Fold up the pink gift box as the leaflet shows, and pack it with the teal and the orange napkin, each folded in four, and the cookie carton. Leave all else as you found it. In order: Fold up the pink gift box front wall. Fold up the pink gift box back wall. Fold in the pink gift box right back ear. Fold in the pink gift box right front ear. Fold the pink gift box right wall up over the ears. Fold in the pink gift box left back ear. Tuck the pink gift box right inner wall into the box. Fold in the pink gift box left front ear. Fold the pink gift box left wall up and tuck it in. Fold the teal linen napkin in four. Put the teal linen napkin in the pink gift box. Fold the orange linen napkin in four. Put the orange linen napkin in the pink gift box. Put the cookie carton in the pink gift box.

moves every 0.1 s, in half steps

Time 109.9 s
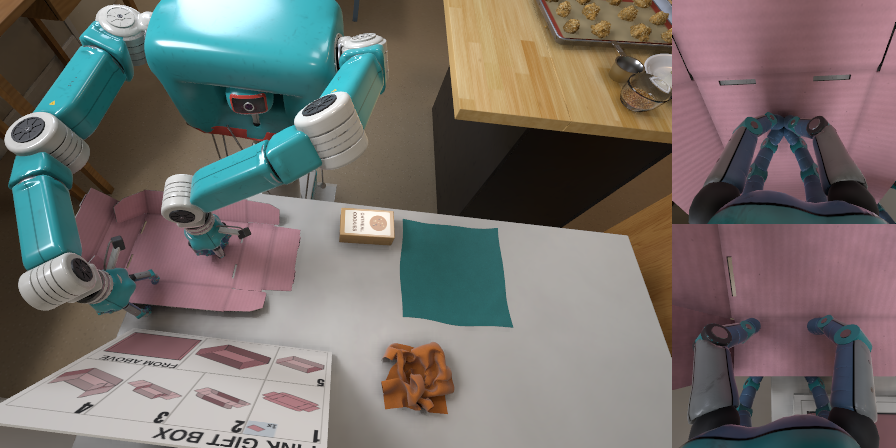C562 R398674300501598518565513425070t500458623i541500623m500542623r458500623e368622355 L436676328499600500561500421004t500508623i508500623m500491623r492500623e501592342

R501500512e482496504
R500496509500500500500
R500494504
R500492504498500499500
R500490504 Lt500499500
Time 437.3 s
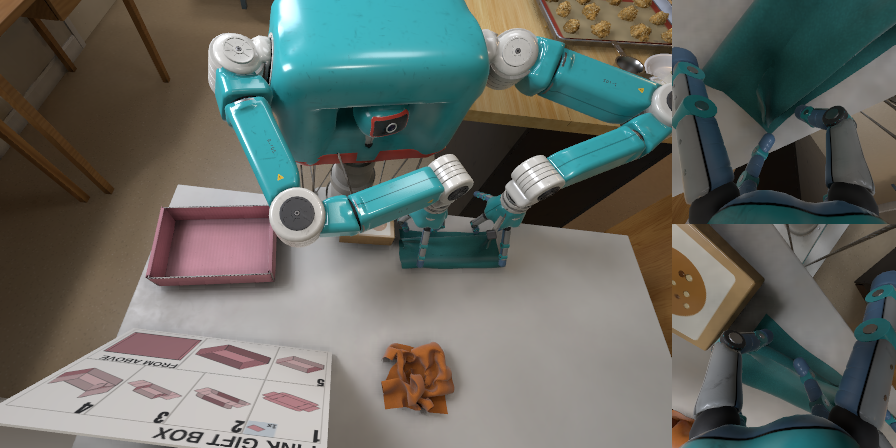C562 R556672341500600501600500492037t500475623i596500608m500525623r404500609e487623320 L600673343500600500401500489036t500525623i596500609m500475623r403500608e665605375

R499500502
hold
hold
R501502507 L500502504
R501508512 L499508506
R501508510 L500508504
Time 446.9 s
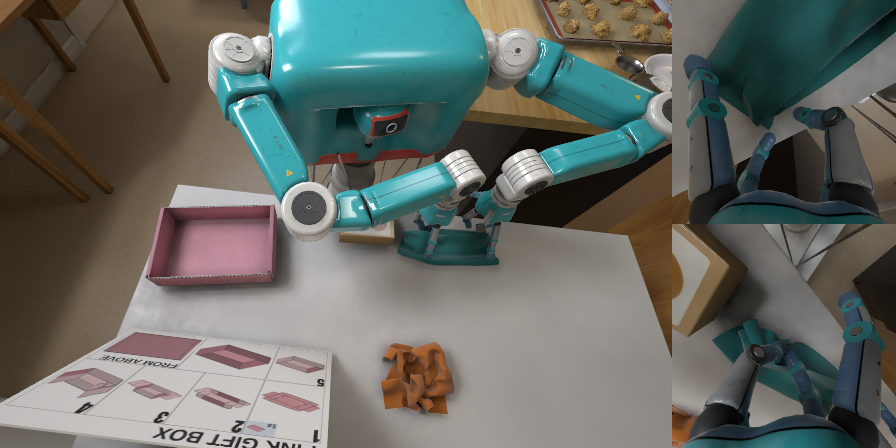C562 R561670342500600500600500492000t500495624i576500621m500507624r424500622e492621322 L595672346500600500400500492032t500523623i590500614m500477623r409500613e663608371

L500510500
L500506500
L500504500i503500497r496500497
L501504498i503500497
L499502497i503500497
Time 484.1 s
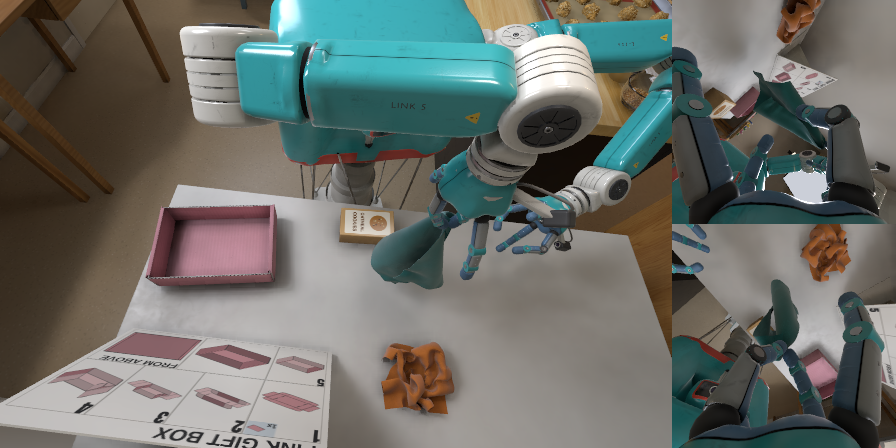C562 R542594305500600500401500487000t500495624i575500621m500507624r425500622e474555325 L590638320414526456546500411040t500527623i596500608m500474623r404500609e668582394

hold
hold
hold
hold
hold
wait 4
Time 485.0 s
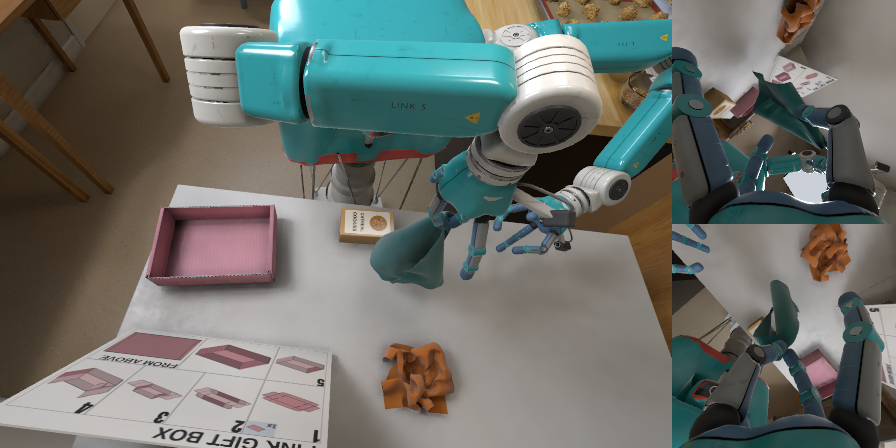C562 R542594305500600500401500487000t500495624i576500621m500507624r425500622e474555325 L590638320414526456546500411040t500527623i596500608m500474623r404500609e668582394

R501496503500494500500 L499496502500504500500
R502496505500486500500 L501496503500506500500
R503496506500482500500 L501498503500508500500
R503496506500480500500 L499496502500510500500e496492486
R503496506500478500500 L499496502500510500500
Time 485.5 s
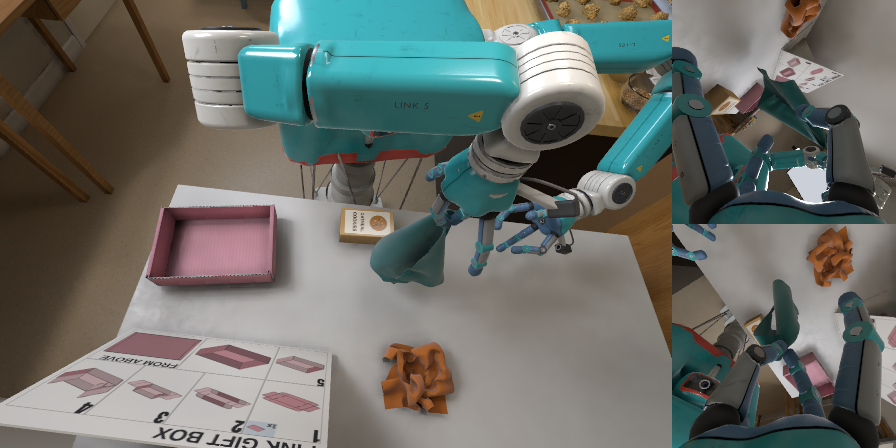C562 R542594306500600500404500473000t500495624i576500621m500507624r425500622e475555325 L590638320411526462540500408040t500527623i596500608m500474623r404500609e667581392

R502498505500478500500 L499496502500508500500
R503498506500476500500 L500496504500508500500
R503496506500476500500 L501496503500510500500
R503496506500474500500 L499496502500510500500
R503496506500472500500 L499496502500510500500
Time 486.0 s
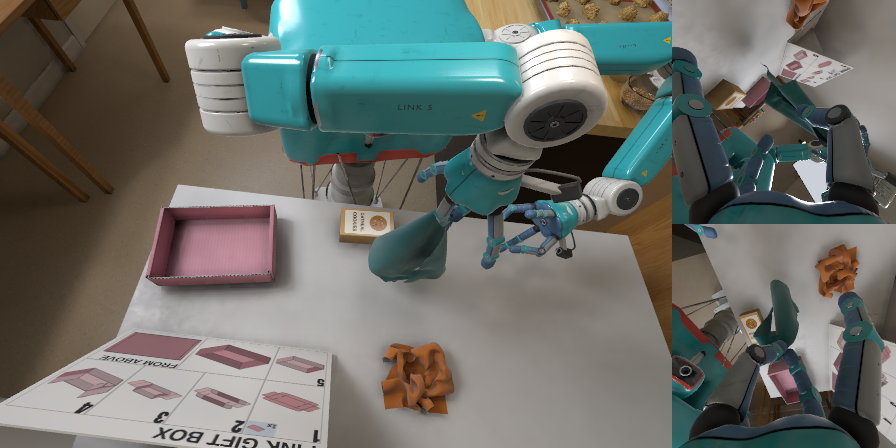C562 R543594307500600500413500451000t500495624i576500621m500507624r425500622e475557324 L590638321408526469532500405040t500527623i596500608m500474623r404500609e667580389

R504496509500472500500 L499496502500508500500
R504496509500472500500 L500496504500508500500
R504496509500470500500 L500496504500508500500
R504498509500468500500 L499498502498510499500
R504498509500468500500 L499498502498510499500
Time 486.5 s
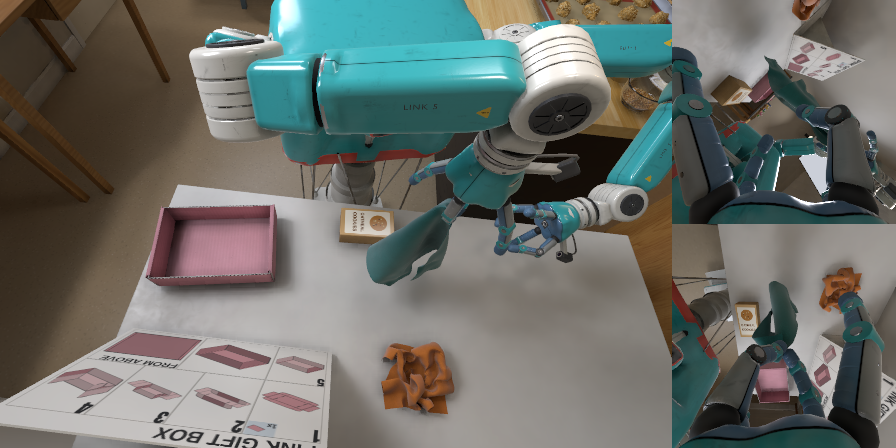C562 R545594309500600500430500429000t500495624i575500621m500507624r425500622e476558324 L590638321406526477524500403040t500527623i596500608m500474623r404500609e666580387

R505496507500466500500e504498502 L499496502500510500500
R504496509500466500500 L501496503500508500500
R504496509500466500500 L500496504500508500500
R504498509500464500500 L498496504500510500500
R504496509500462500500 L499496502500510500500
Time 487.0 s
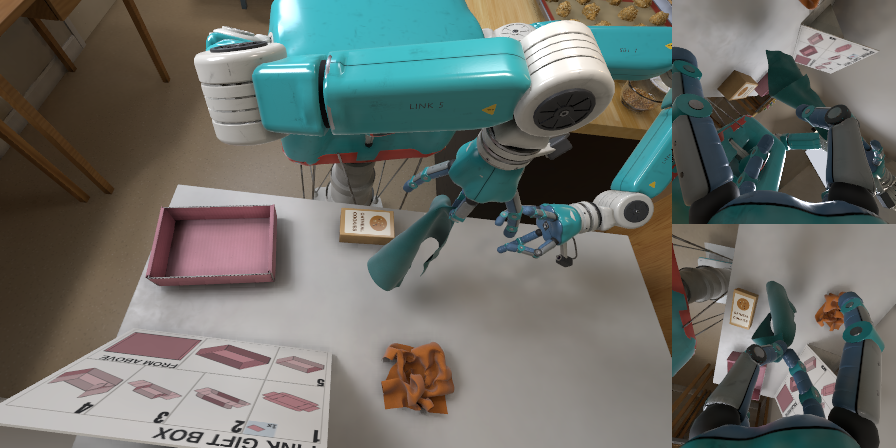C562 R546594310500600500457500410000t500495624i576500621m500507624r425500622e478559324 L590638322405526485515500401040t500527623i596500608m500474623r404500609e665580383

R506496510500462500500 L499496502500508500500
R506496510499464502500 L501496503500508500500
R506496510500464500500 L499496502500510500500
R504498509500462500500 L499496502500510500500
R504498509500462500500 L499496502500508500500
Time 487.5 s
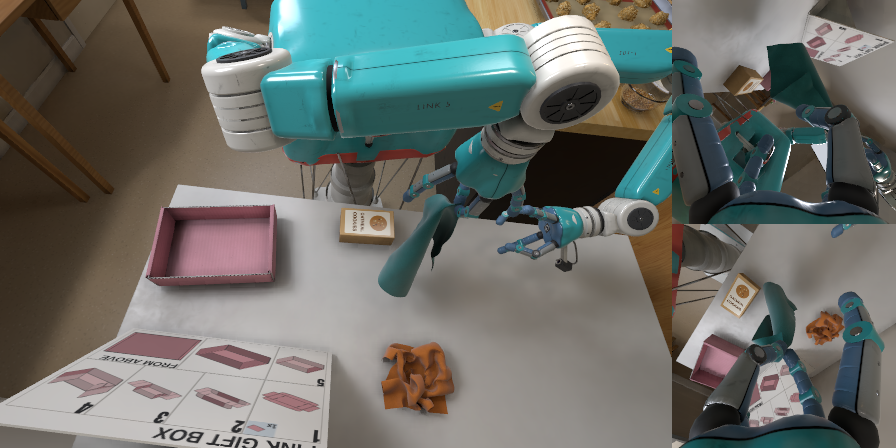C562 R547594312500600500491500400000t500495624i575500621m500507624r425500622e479560323 L590638322404526493507500400040t500527623i596500608m500474623r404500609e664580380

R506496510500460500500 L500496504500508500500
R506496510500460500500 L500498504500510500500
R504496509500462500500 L499498502500510500500
R506496510500462500500e505500503 L499496502500508500500
R506496510500462500500e504496505 L499496502498508499500
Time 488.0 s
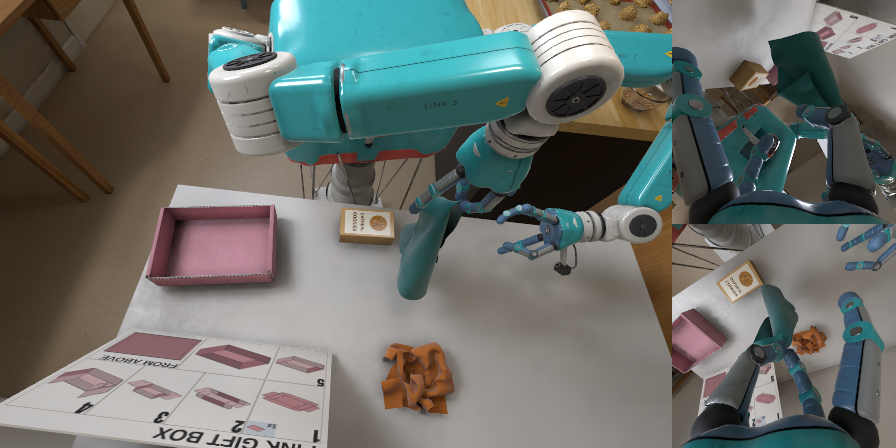C562 R549594314500600500524501403000t500495624i576500621m500507624r425500622e481562323 L590638322403526501500500400040t500527623i596500608m500474623r404500609e663581377

R505496512498462499500e501488507 L498496504498510499500
R504496509498462499500e501488507 L498496504500510500500
R504496509500462500500e503496504 L499496502500508500500
R506498510500464500500e504502500 L501496503500508500500
R504498509500464500500 L501496503500510500500
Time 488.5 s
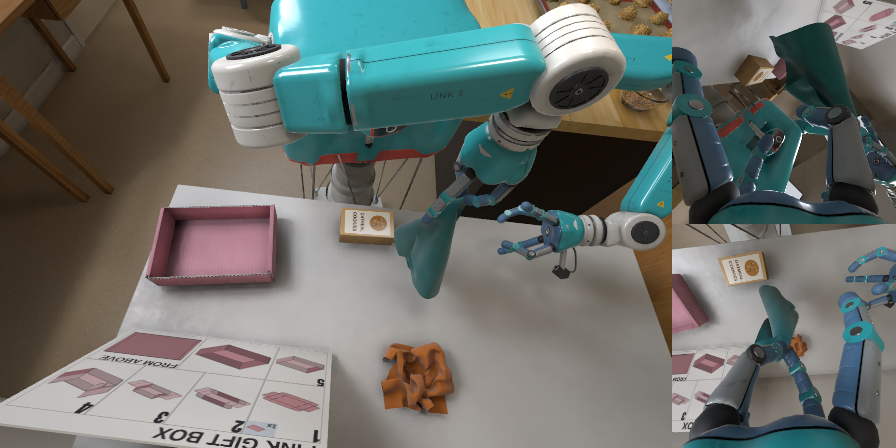C562 R550594317500600500559500419000t500495624i576500621m500507624r425500622e482560324 L590638323404526509490500400040t500527623i596500608m500474623r404500609e661581374

R504496509500464500500 L499496502500508500500
R505496507500466500500 L499496502500506500500
R505496507500466500500
R504496509500468500500
R504498509500468500500e502492505
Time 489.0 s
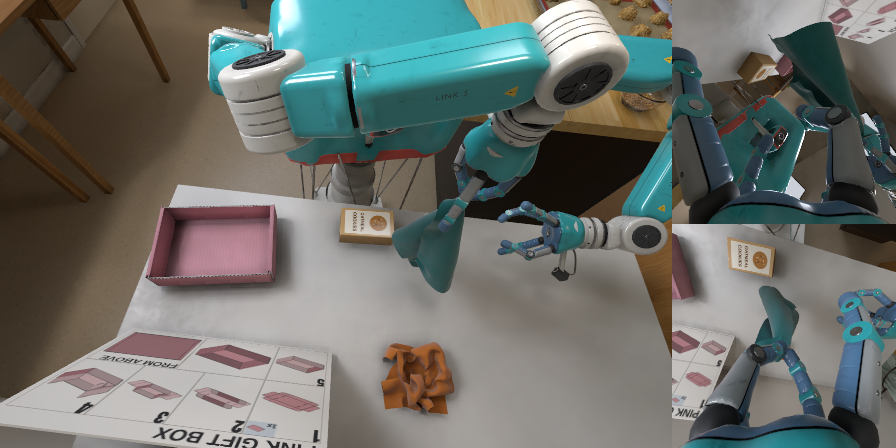C562 R552594318500600500581500442000t500495624i576500621m500507624r425500622e483562324 L590638323404526513487500401040t500527623i596500608m500474623r404500609e661581372

R504498509500468500500e500484509
R504496509500470500500e503490506
R504496509500472500500
R503496506500472500500 L499498502
R503496506500474500500
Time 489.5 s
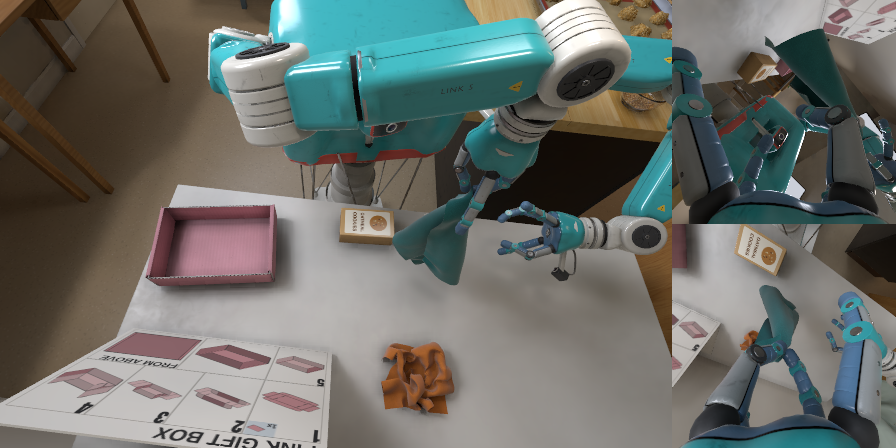C562 R553595320500600500594500466000t500495624i575500621m500507624r425500622e484560325 L589638323404526513487500401040t500527623i596500608m500474623r404500609e661581372

R503496506500476500500
R503496506500476500500
R503496506500478500500
R502496505498480499500
R501496507498480499500
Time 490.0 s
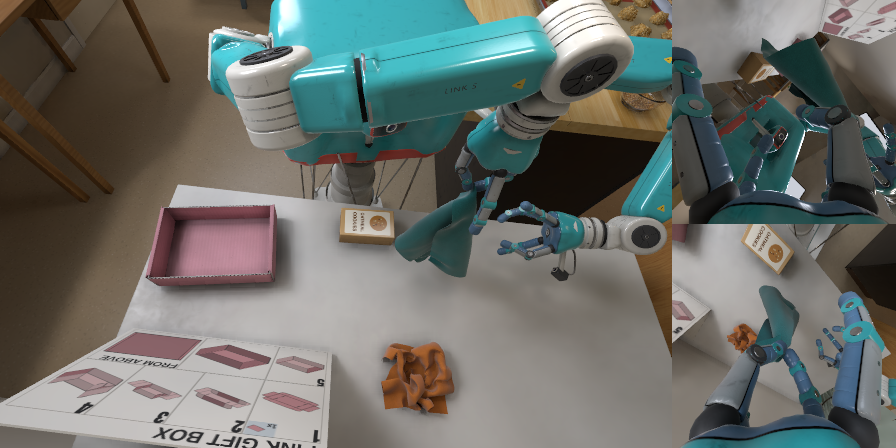C562 R554594321500600500599500487000t500495624i576500621m500507624r425500622e485561325 L589638323404526513487500401040t500527623i596500608m500474623r404500609e661581372

R501496507500482500500
R503498506500484500500
R503498504500490500500
hold
hold
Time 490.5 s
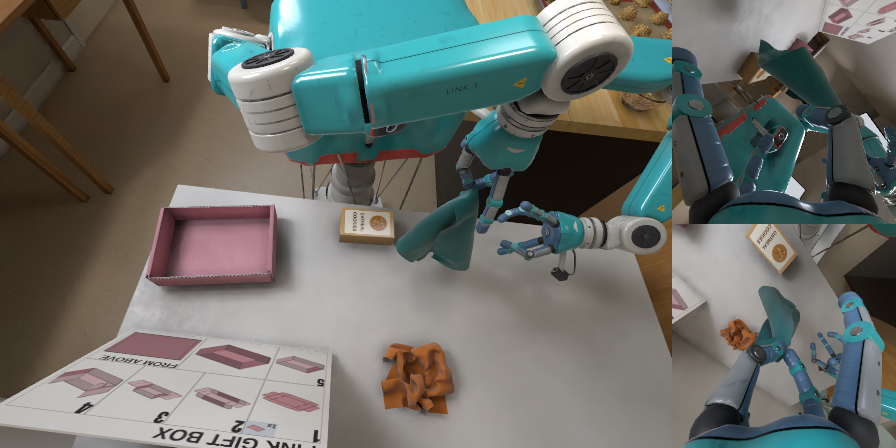C562 R554594322500600500600500496000t500495624i575500621m500507624r425500622e486562325 L589638323404526513487500401040t500527623i596500608m500474623r404500609e661581372

hold
hold
hold
hold
hold
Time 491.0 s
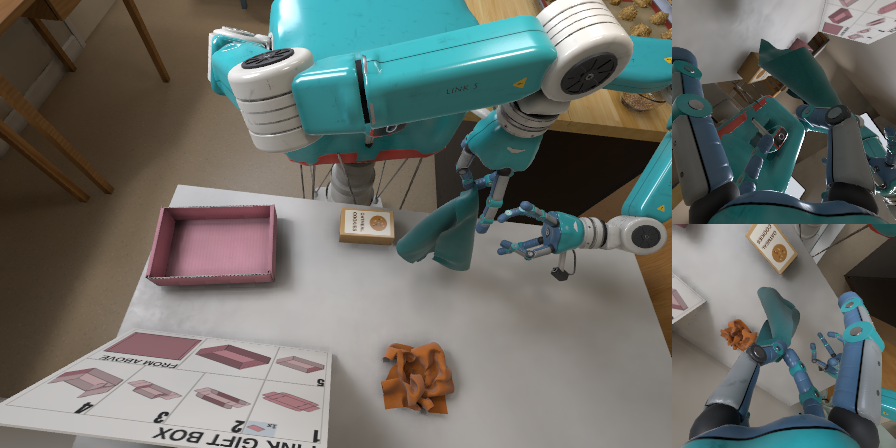C562 R554595322500600500600500496000t500495624i576500621m500507624r425500622e486562325 L589638323404526513487500401040t500527623i596500608m500474623r404500609e661581372

hold
hold
hold
hold
hold
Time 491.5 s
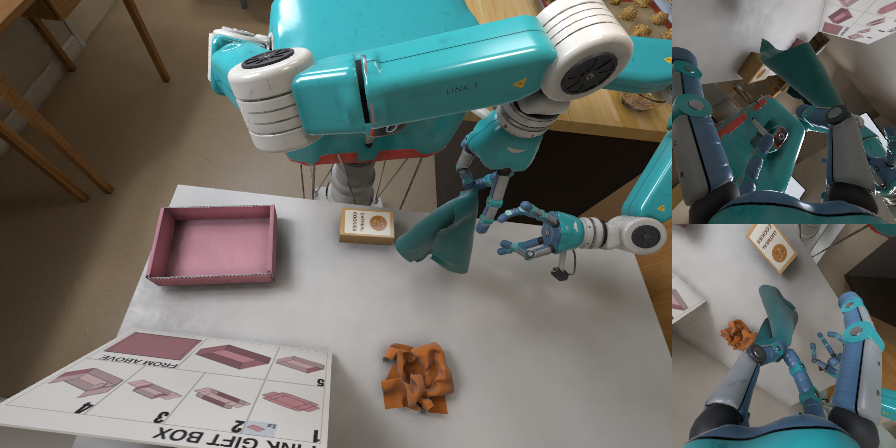C562 R554595322500600500600500496000t500495624i575500621m500507624r425500622e486562325 L589638323404526513487500401040t500527623i596500608m500474623r404500609e661581372

hold
hold
hold
hold
hold
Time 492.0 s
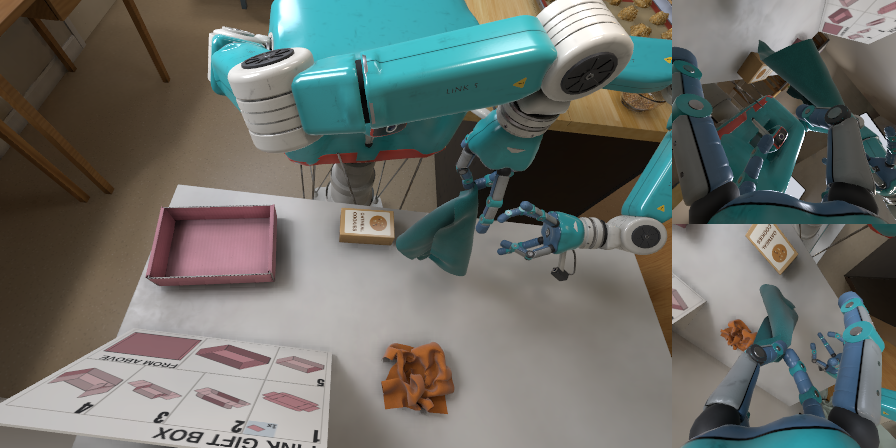C562 R554594322500600500600500496000t500495624i575500621m500507624r425500622e486562325 L589638323404526513487500401040t500527623i596500608m500474623r404500609e661581372

hold
hold
hold
hold
hold
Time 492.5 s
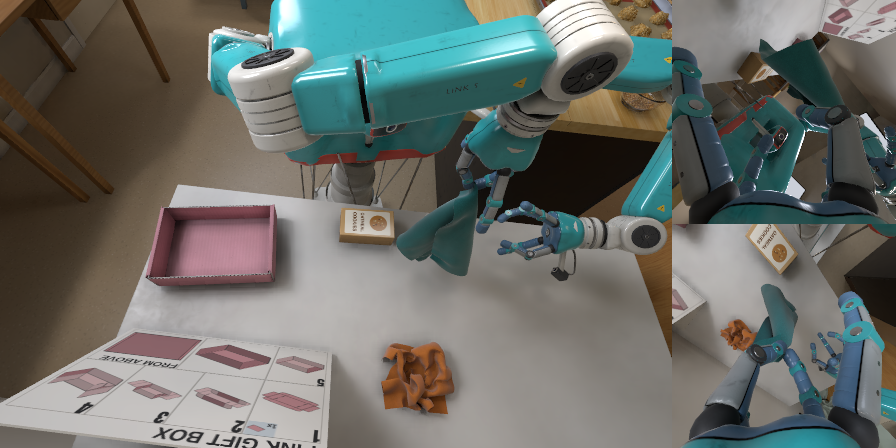C562 R554595322500600500600500496000t500495624i576500621m500507624r425500622e486562325 L589638323404526513487500401040t500527623i596500608m500474623r404500609e661581372

hold
hold
hold
hold
hold
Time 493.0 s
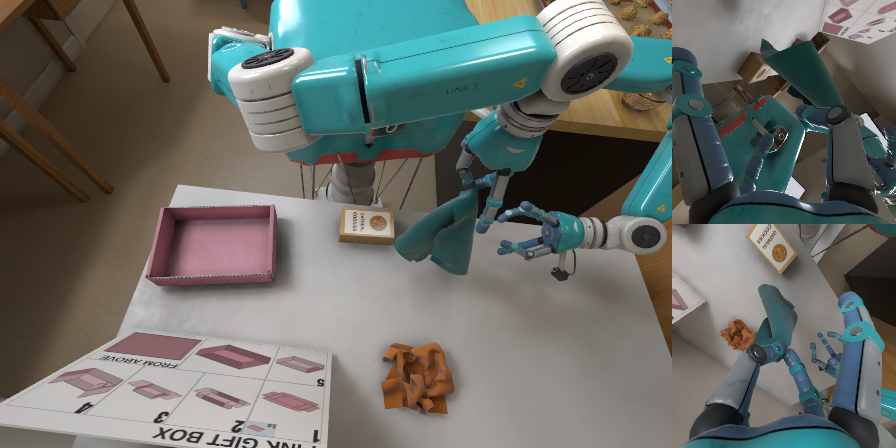C562 R554595322500600500600500496000t500495624i576500621m500507624r425500622e486562325 L589638323404526513487500401040t500527623i596500608m500474623r404500609e661581372

hold
hold
hold
hold
hold
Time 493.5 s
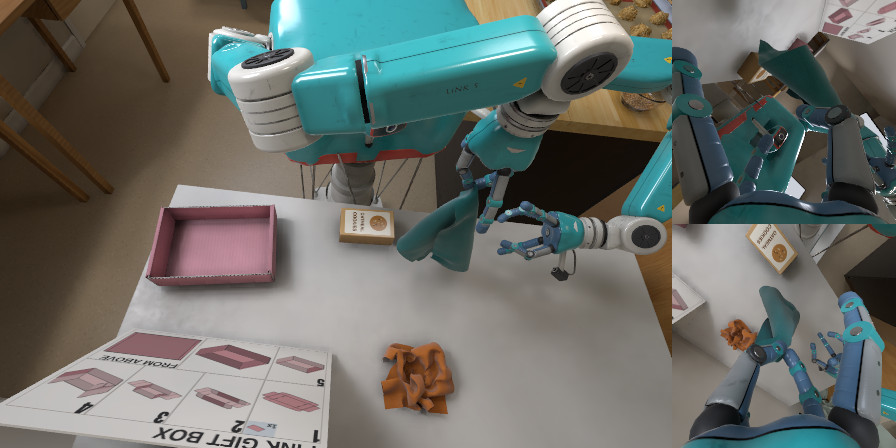C562 R554595322500600500600500496000t500495624i576500621m500507624r425500622e486562325 L589638323404526513487500401040t500527623i596500608m500474623r404500609e661581372

hold
hold
hold
hold
hold
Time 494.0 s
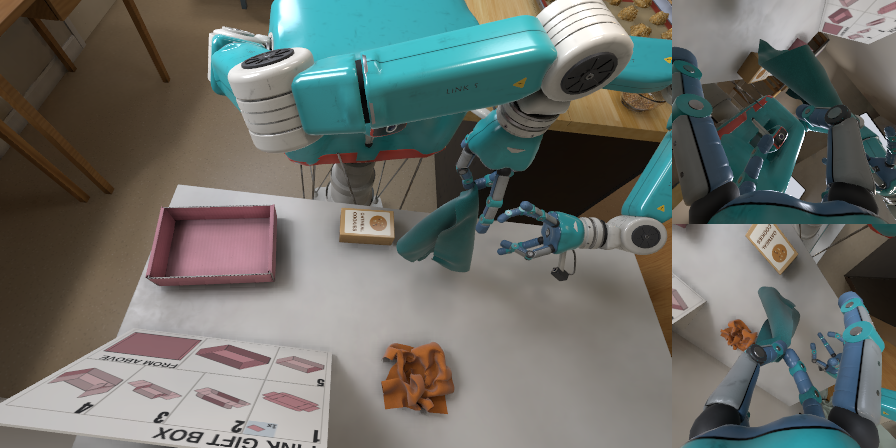C562 R554595322500600500600500496000t500495624i576500621m500507624r425500622e486562325 L589638323404526513487500401040t500527623i596500608m500474623r404500609e661581372

hold
hold
hold
hold
hold
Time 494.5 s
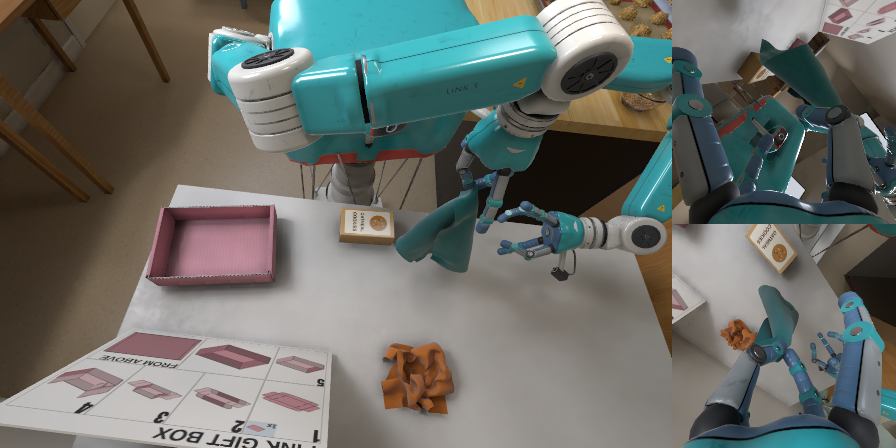C562 R554595322500600500600500496000t500495624i575500621m500507624r425500622e486562325 L589638323404526513487500401040t500527623i596500608m500474623r404500609e661581372

hold
hold
hold
hold
hold
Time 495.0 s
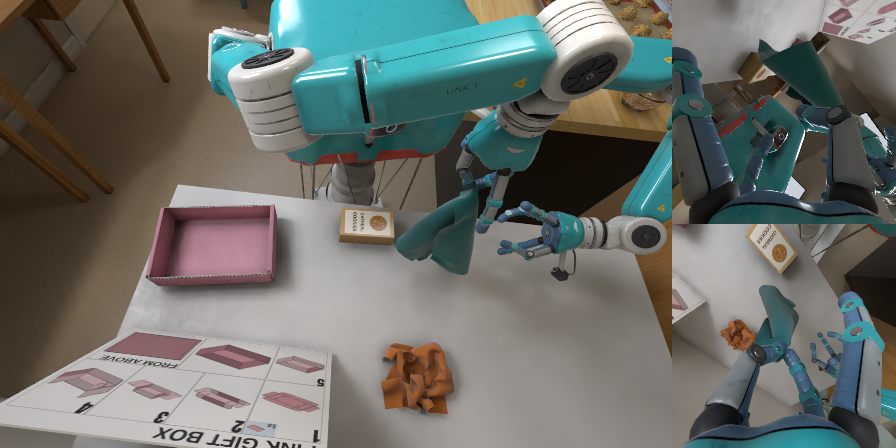C562 R554595322500600500600500496000t500495624i576500621m500507624r425500622e486562325 L589638323404526513487500401040t500527623i596500608m500474623r404500609e661581372

hold
hold
hold
hold
hold
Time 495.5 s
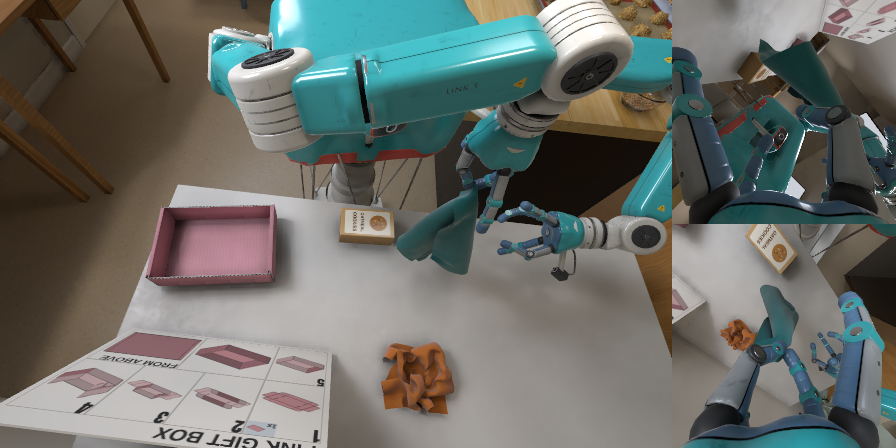C562 R554595322500600500600500496000t500495624i576500621m500507624r425500622e486562325 L589638323404526513487500401040t500527623i596500608m500474623r404500609e661581372

hold
hold
hold
hold
hold
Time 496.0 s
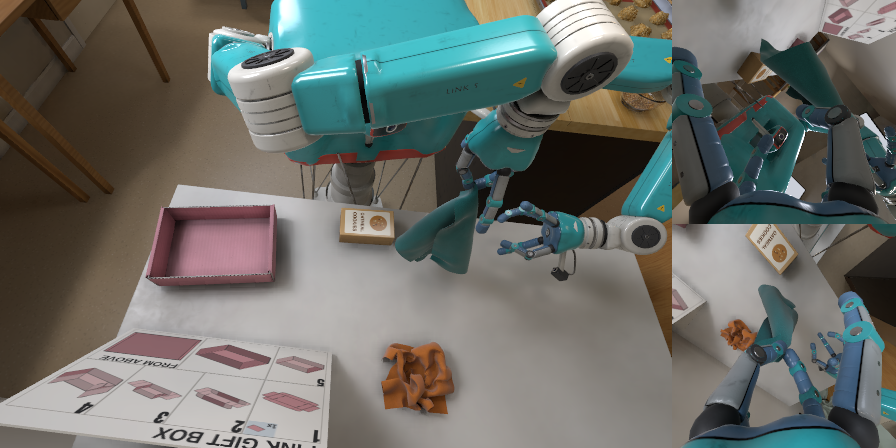C562 R554595322500600500600500496000t500495624i575500621m500507624r425500622e486562325 L589638323404526513487500401040t500527623i596500608m500474623r404500609e661581372

hold
hold
hold
hold
hold
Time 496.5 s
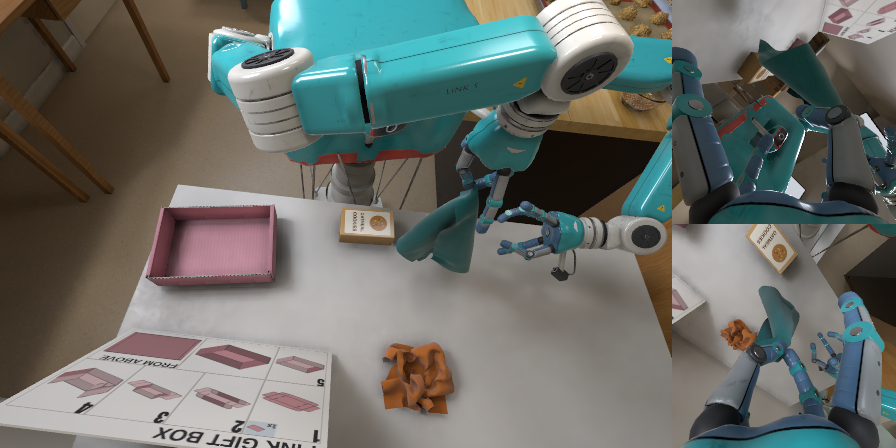C562 R554595322500600500600500496000t500495624i575500621m500507624r425500622e486562325 L589638323404526513487500401040t500527623i596500608m500474623r404500609e661581372

hold
hold
hold
hold
hold
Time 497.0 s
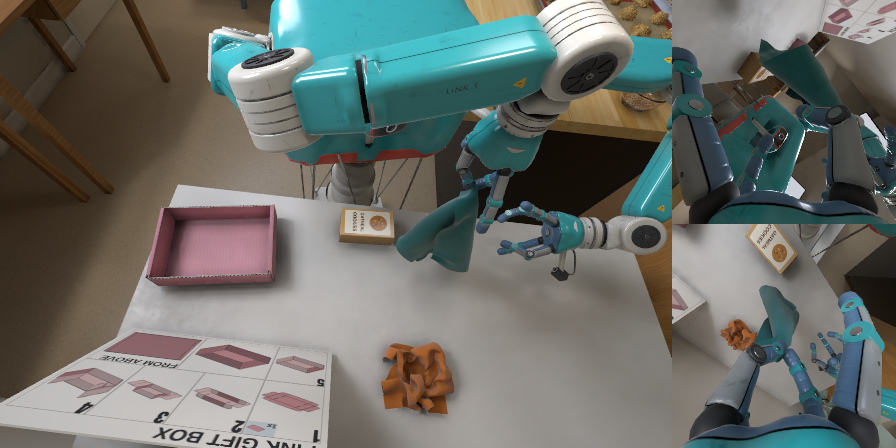C562 R554595322500600500600500496000t500495624i576500621m500507624r425500622e486562325 L589638323404526513487500401040t500527623i596500608m500474623r404500609e661581372

hold
hold
hold
hold
hold
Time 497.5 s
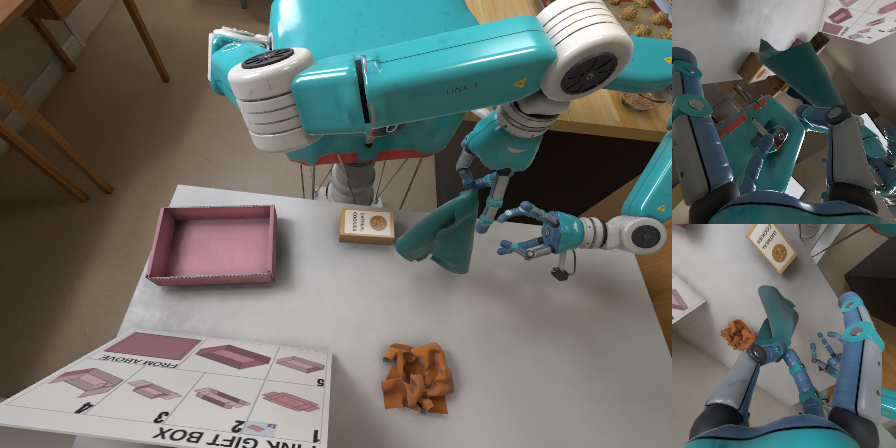C562 R554595322500600500600500496000t500495624i575500621m500507624r425500622e486562325 L589638323404526513487500401040t500527623i596500608m500474623r404500609e661581372

hold
hold
hold
hold
hold
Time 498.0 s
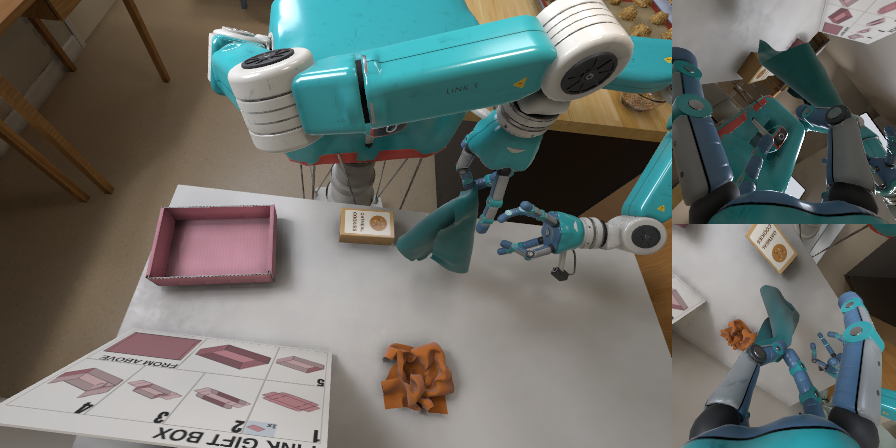C562 R554595322500600500600500496000t500495624i576500621m500507624r425500622e486562325 L589638323404526513487500401040t500527623i596500608m500474623r404500609e661581372

hold
hold
hold
hold
hold
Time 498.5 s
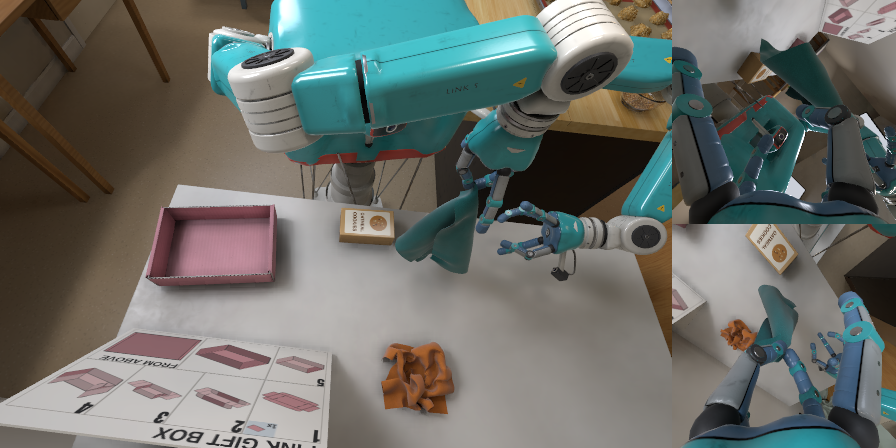C562 R554595322500600500600500496000t500495624i576500621m500507624r425500622e486562325 L589638323404526513487500401040t500527623i596500608m500474623r404500609e661581372

hold
hold
hold
hold
hold
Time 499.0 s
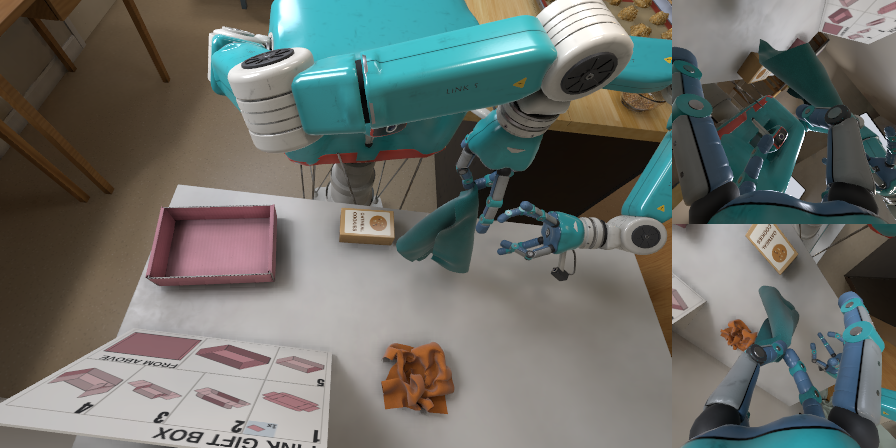C562 R554595322500600500600500496000t500495624i575500621m500507624r425500622e486562325 L589638323404526513487500401040t500527623i596500608m500474623r404500609e661581372

hold
hold
hold
hold
hold
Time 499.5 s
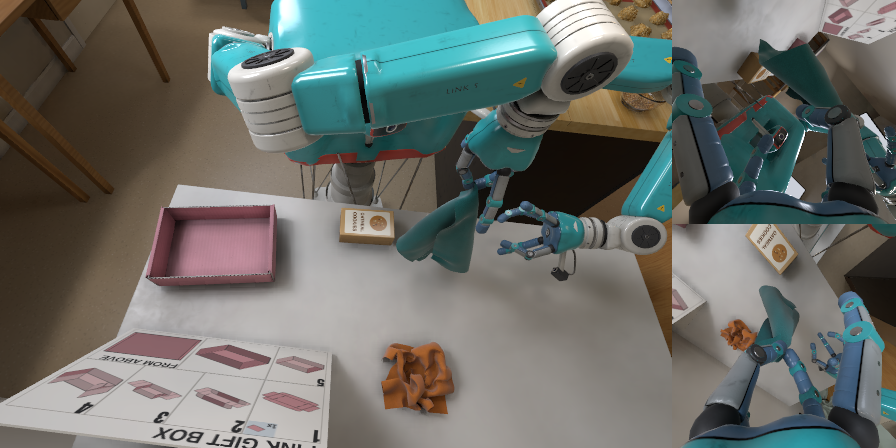C562 R554595322500600500600500496000t500495624i575500621m500507624r425500622e486562325 L589638323404526513487500401040t500527623i596500608m500474623r404500609e661581372

hold
hold
hold
hold
hold
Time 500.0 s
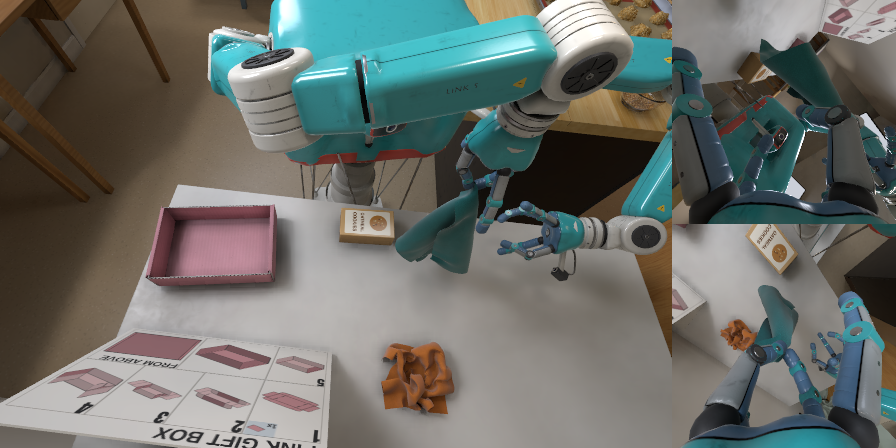C562 R554595322500600500600500496000t500495624i575500621m500507624r425500622e486562325 L589638323404526513487500401040t500527623i596500608m500474623r404500609e661581372

hold
hold
hold
hold
hold
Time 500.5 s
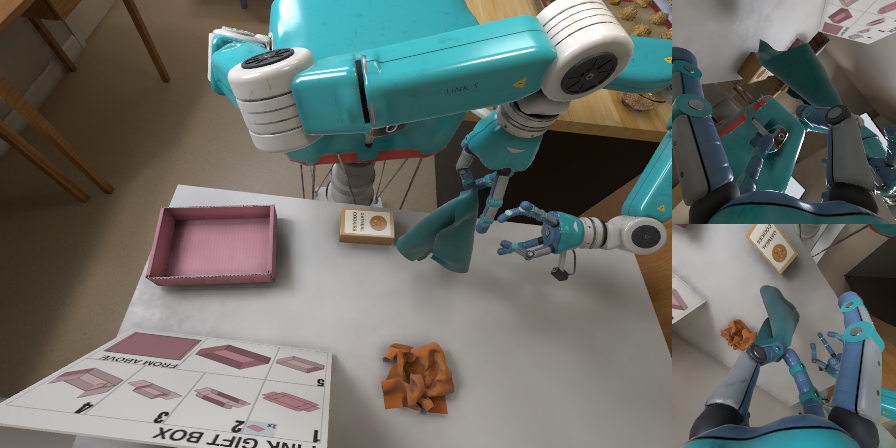C562 R554595322500600500600500496000t500495624i575500621m500507624r425500622e486562325 L589638323404526513487500401040t500527623i596500608m500474623r404500609e661581372

hold
hold
hold
hold
hold
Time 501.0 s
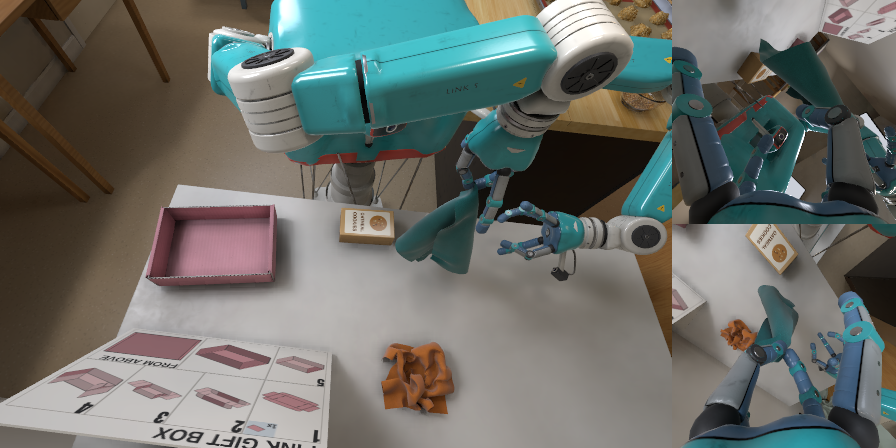C562 R554595322500600500600500496000t500495624i576500621m500507624r425500622e486562325 L589638323404526513487500401040t500527623i596500608m500474623r404500609e661581372

hold
hold
hold
hold
hold
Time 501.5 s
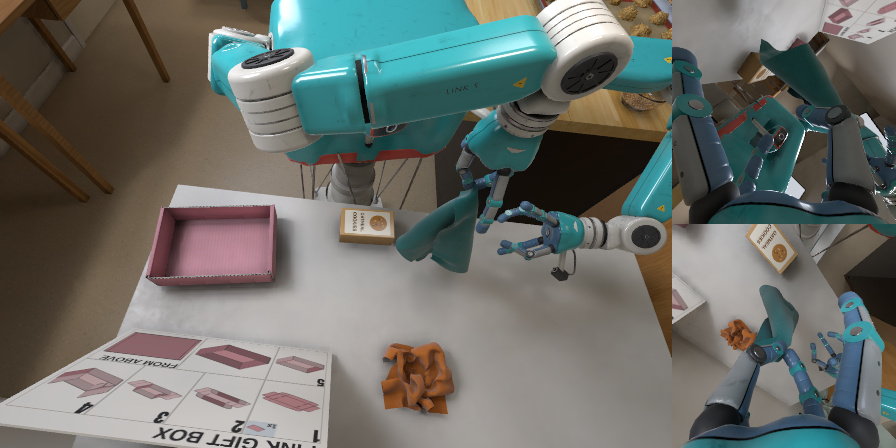C562 R554595322500600500600500496000t500495624i576500621m500507624r425500622e486562325 L589638323404526513487500401040t500527623i596500608m500474623r404500609e661581372

hold
hold
hold
hold
hold
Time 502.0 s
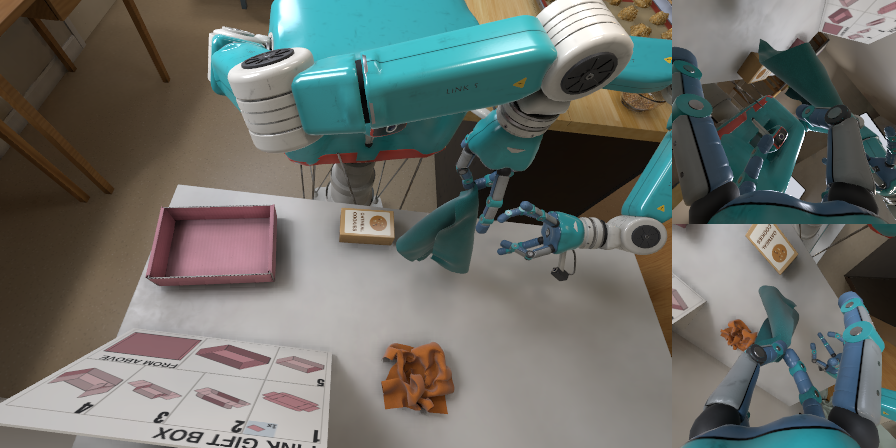C562 R554595322500600500600500496000t500495624i576500621m500507624r425500622e486562325 L589638323404526513487500401040t500527623i596500608m500474623r404500609e661581372

hold
hold
hold
hold
hold
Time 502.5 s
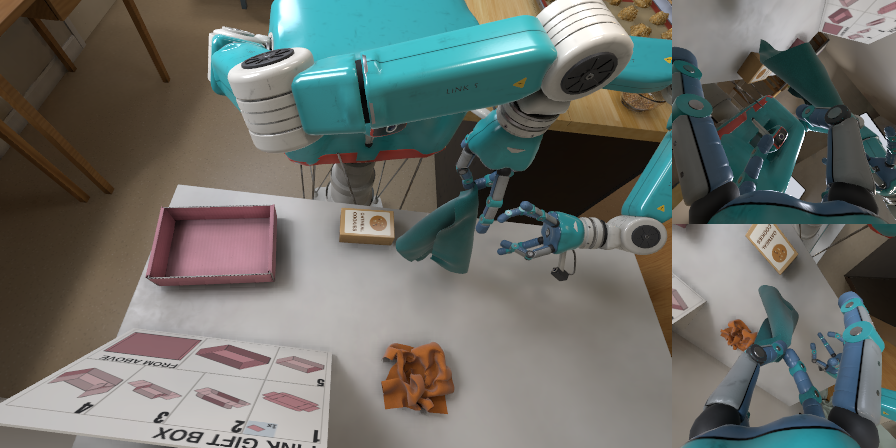C562 R554595322500600500600500496000t500495624i576500621m500507624r425500622e486562325 L589638323404526513487500401040t500527623i596500608m500474623r404500609e661581372

hold
hold
hold
hold
hold
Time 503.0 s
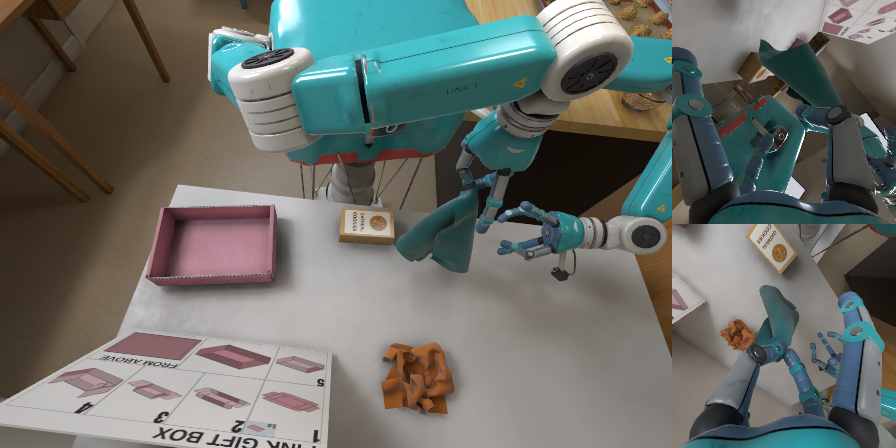C562 R554595322500600500600500496000t500495624i576500621m500507624r425500622e486562325 L589638323404526513487500401040t500527623i596500608m500474623r404500609e661581372

hold
hold
hold
hold
L492498507500492504500t500499500m500501500
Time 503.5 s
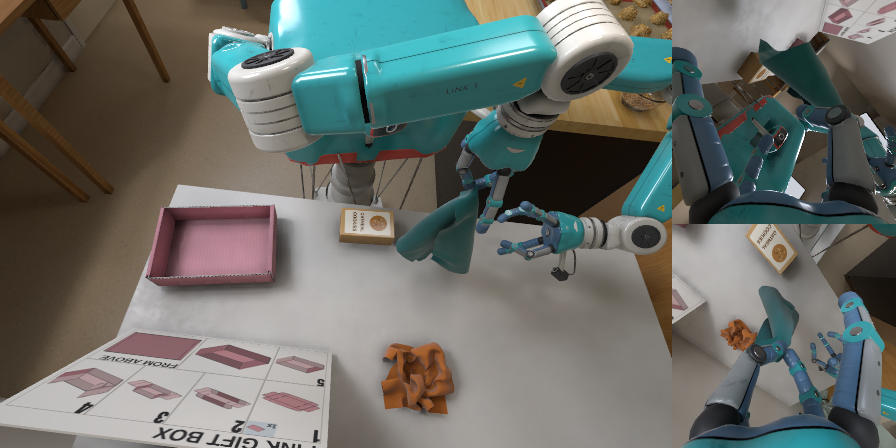C562 R554595322500600500600500496000t500495624i576500621m500507624r425500622e486562325 L589638323404526512487500401040t500526623i596500608m500474623r404500609e661581372

L484500512499484506500t500496500m500504500
L483500516498482508500e512502525
L483500516498480508500t500496500m500504500e510500524
L481502515500480509500t500499500e511506522
L481502515500482509500t500494498i497500502m500509497r501500501
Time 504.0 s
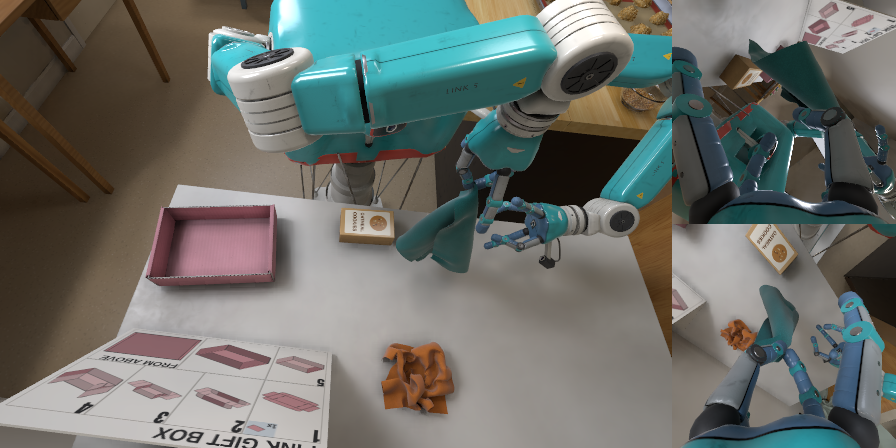C562 R554594322500600500600500496000t500495624i576500621m500507624r425500622e486562325 L585639326402519497503499400031t500522623i596500608m500478623r404500609e664582378

L481500515498482508500t500499500i500500501m500502500r500500499
L482500513499482506500t500494498i498500502m500508497r501500501
L482502513501482507500t500501500i501500499m500500501r499500499
L481500515500480509500t500502501i501500499m500497501r497500497
L483500516498480508500t500503502r498500498
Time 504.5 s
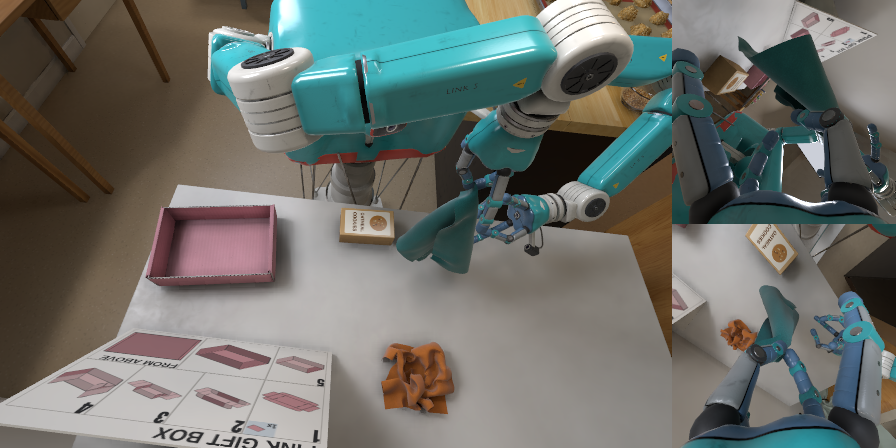C562 R554595322500600500600500496000t500495624i576500621m500507624r425500622e486562325 L579640329403511478522499403025t500520622i595500609m500482622r405500610e666586383

L483500514498482508500r497500498
L482502513500482509500
L481502510499482506500r498500498
L482500508500488504500
L481498506
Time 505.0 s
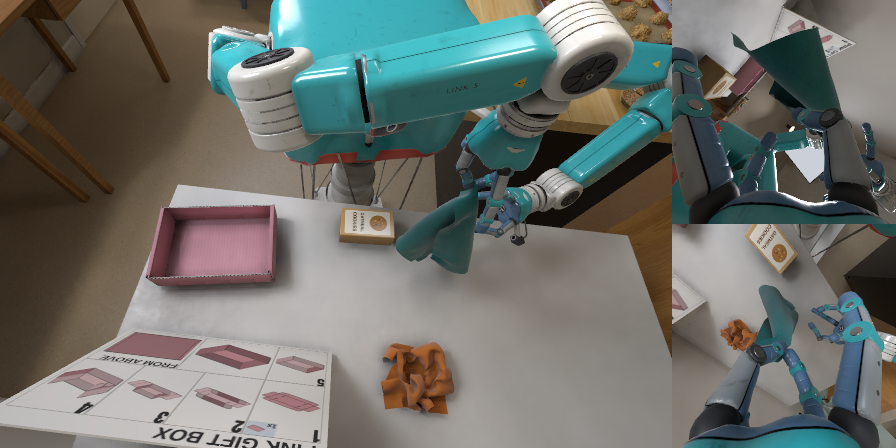C562 R554594322500600500600500496000t500495624i575500621m500507624r425500622e486562325 L575641332407505465535501406028t500521623i596500608m500479623r404500608e668591386

L480498503
L483498502
L483498502
L481498501
L482498499
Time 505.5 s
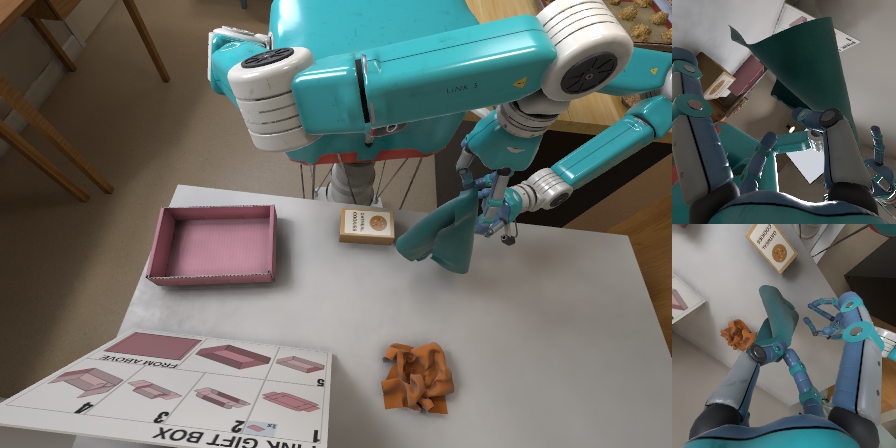C562 R554594322500600500600500496000t500495624i575500621m500507624r425500622e486562325 L570641332407505465535501406028t500521623i596500608m500479623r404500608e667593383

L484498500
hold
L496496503
L499496502
hold
hold
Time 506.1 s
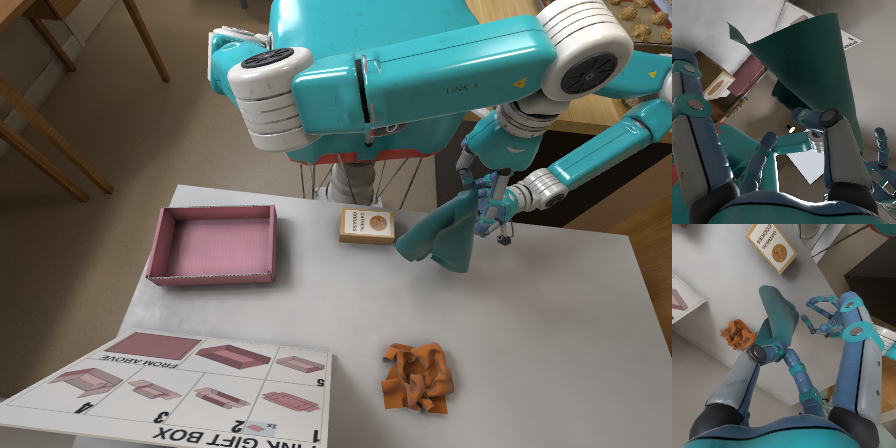C562 R554594322500600500600500496000t500495624i575500621m500507624r425500622e486562325 L568641332407505465535501406028t500521623i596500608m500479623r404500608e667594382

hold
hold
Re501508503 L496496498
L492498494
L491498491
L493494492
